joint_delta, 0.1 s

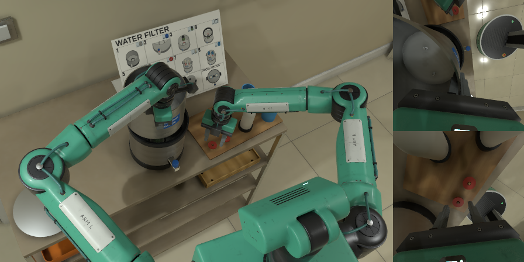R joints 91 32 -108 93 -84 71 -80, 598 -129 54, -7 7 -100, -65 -76 0, 46. L joints 100 28 -87 96 99 -97 148, 584 86 271, 0 1 -100, -98 18 0, 3. Torso joints 633. Base. Camera -99 349 1374, 48 -27 -84, -36 -93 10

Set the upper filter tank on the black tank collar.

R500500500501500500500500 L498498497526486511525497 B500500500
